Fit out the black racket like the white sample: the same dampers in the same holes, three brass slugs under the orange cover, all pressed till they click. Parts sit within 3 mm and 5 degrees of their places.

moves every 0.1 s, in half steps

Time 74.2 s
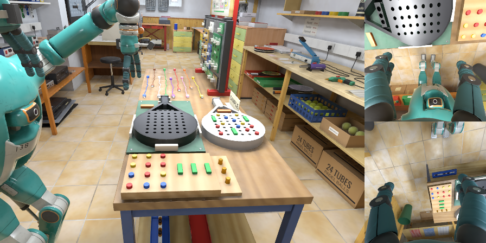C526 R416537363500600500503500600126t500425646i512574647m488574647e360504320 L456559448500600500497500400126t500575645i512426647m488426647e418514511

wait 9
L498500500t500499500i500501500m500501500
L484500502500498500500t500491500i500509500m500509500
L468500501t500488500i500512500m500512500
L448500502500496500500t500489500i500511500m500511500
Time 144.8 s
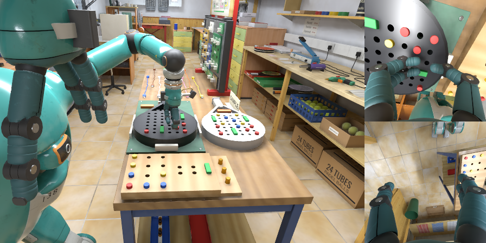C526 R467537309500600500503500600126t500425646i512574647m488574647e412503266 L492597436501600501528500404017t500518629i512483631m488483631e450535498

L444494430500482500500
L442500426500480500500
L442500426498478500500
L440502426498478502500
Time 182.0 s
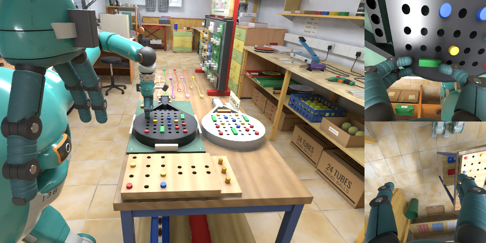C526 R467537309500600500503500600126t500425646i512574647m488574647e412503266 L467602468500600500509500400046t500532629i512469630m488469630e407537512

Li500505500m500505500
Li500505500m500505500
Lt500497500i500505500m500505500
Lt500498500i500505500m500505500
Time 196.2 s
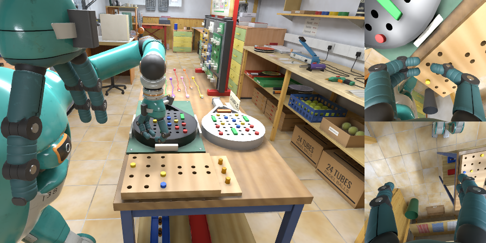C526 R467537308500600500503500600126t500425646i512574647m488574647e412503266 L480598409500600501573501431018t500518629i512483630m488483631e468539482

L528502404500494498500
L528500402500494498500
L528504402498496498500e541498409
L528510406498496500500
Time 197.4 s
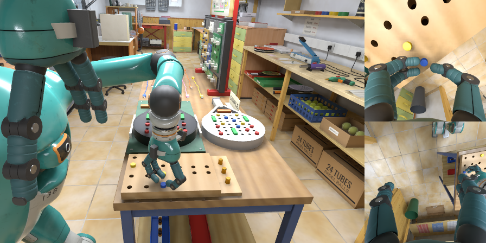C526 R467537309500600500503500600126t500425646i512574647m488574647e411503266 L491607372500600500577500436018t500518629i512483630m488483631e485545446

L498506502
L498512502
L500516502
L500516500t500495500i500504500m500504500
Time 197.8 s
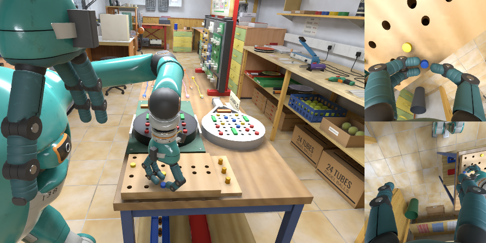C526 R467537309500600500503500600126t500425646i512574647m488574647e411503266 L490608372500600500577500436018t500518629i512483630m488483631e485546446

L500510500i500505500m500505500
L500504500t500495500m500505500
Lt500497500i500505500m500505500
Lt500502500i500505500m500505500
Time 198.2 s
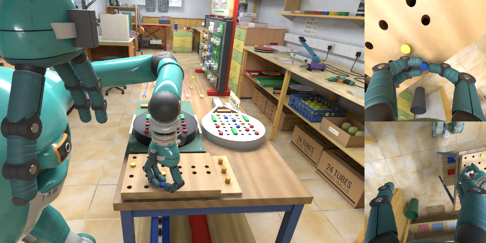C526 R467537309500600500503500600126t500425646i512574647m488574647e411503266 L490610372500600500577500436008t500513629i512488630m488488631e485547446

Li500505500m500499500
Lt500498499i500501499m500501499
Lt500493497i500502498m500503498
Lm500504498
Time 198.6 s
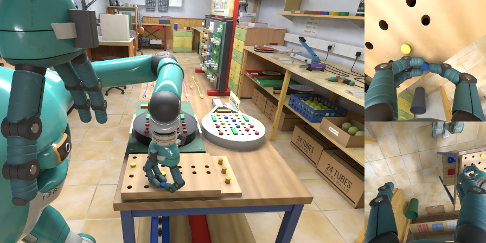C526 R467537308500600500503500600126t500425646i512574647m488574647e411503266 L490610372500600500577500436007t500513629i512490630m488489630e485547446

Lt500496498
Lt500496498
L500492500i500503498
L500482500t500494498i500504498m500506498
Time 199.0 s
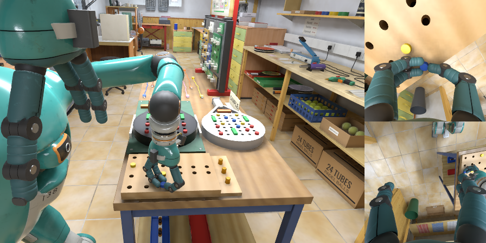C526 R467537309500600500503500600126t500425646i512574647m488574647e411503266 L490610372500600500577500436006t500513629i512490630m488489630e485547446

L500472500
L500466502t500494497i500505498m500506497
L499454512500504500500i500505497m500507496
L497444526500508500500
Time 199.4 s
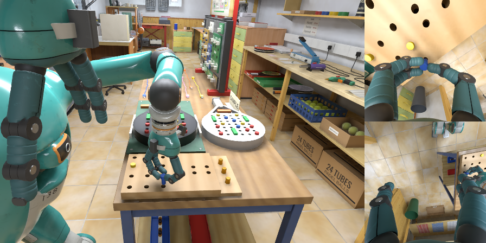C526 R467537308500600500503500600126t500425646i512574647m488574647e411503266 L490602373500600500576500435006t500512629i512490631m488489631e484543448

L494450555500512500500
L491464583500514500500i500506497e472480579
L489480602500518500500m500508496e464488594
L489490606500520500500t500493496m500508495e456496599
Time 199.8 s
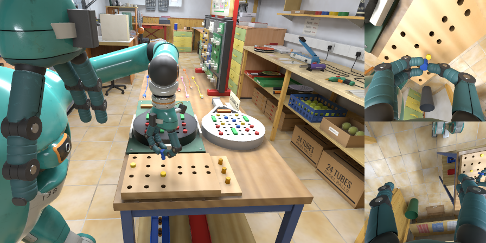C526 R467537309500600500503500600126t500425646i512574647m488574647e412503266 L489593390501600500569499427006t500512629i512490631m488489631e478538464

L489498606502520502500e452502594
L487500606502520502500
L487500608500522502500
L489500608500522500500
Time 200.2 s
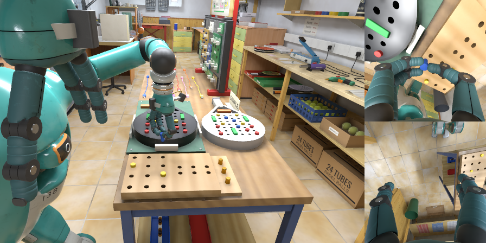C526 R467537308500600500503500600126t500425646i512574647m488574647e411503266 L486593413500600500556500417006t500512629i512490631m488489631e466539485

L489500608502522500500
L489500608502522502500
L489500608500522502500
L487500608500522500500
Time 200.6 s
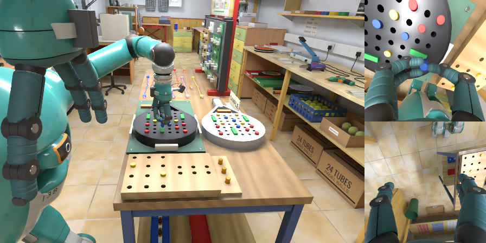C526 R467537308500600500503500600126t500425646i512574647m488574647e411503266 L485593435500600500543500410006t500512629i512490631m488489631e446540502

L487500608502520500500
L489500606502520500500
L491504600500518500500
L491512589500514502500
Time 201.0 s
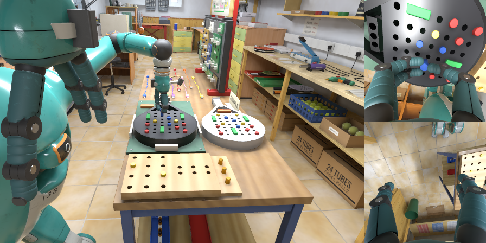C526 R467537309500600500503500600126t500425646i512574647m488574647e411503266 L482594461501600500528499404006t500512629i512490631m488489631e425538510

L493518563502510502500
L496522535502506500500
L500516514
hold
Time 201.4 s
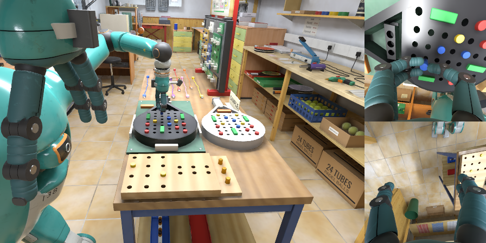C526 R467537308500600500503500600126t500425646i512574647m488574647e412503266 L481598471500600500523500403006t500512629i512490631m488489631e419537511

L500500500
hold
Lt500492496i500508496m500510494
L500504498t500489493i500510494m500512492
L500508498t500488493
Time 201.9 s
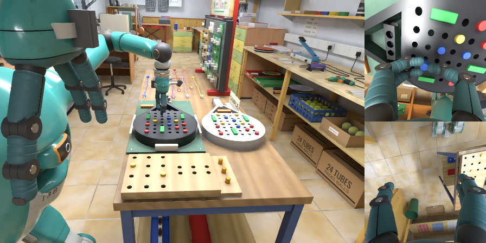C526 R467537309500600500503500600126t500425646i512574647m488574647e412503266 L481598470500600500523500403006t500512629i512490631m488489631e419537511

L500510498i500511494m500513492
L500510500
L500510500
L500510500t500490495i500508495m500511493
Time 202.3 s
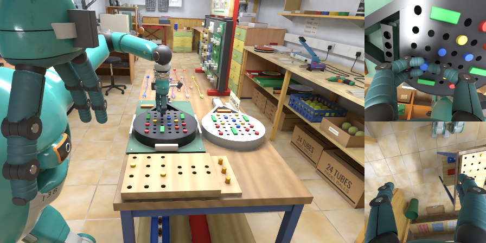C526 R467537308500600500503500600126t500425646i512574647m488574647e412503266 L481600470500600501523500403005t500512629i512490631m488489631e419537511

L500512498t500491495
L500510498i500507496m500510494
L500508498
L500510498
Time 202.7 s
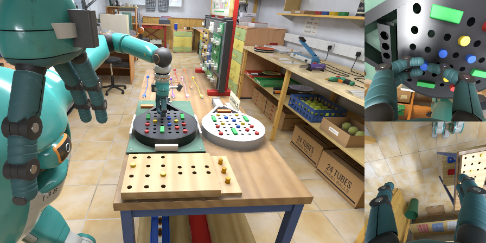C526 R467537309500600500503500600126t500425646i512574647m488574647e412503266 L481602470500600501523501403006t500512629i512490631m488489631e420537511

L500510498t500490495i500508495m500511493
L500510498t500489493i500509494m500512492
L500512498t500488493i500510494m500513492
L500512498
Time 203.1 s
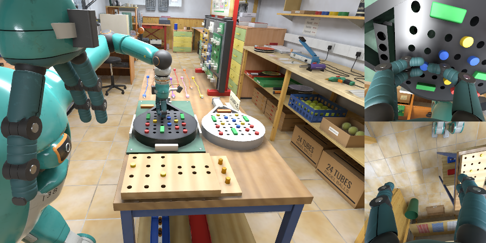C526 R467537309500600500503500600126t500425646i512574647m488574647e412503266 L482604470500600501523501403006t500512629i512490630m488489631e420537511

L500514498
L500518498
L500518498
Lt500487492i500511494m500512494
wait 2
L498508500t500492496i500507497m500508497
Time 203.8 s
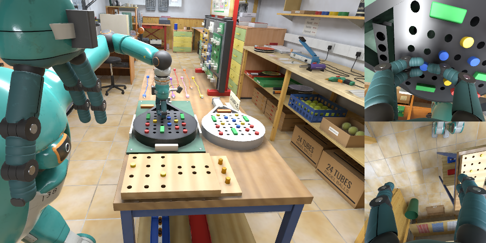C526 R467537308500600500503500600126t500425646i512574647m488574647e412503266 L482605470501600501523501403006t500512629i512490630m488488630e420538511

L498500500t500499500i500502500m500502500
L498498498t500501500i500499500m500499500
L498496498t500503500i500497500m500497500
L498488500t500504500i500496500m500496500
